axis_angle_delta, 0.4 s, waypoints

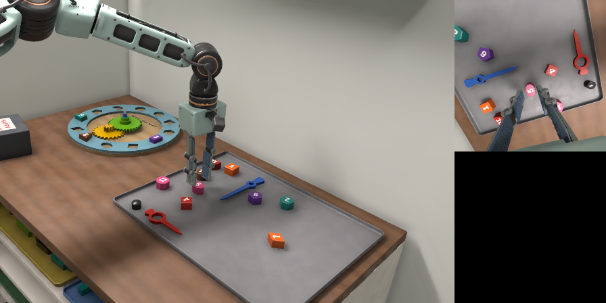R 641 -134 57, 0 0 -100, -99 17 0, 35. Base. Camera -129 -754 639, 72 51 -46, 61 -79 8

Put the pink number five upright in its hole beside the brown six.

position: 0.0 0.1 -2.2
base: 0.0 0.0 0.0
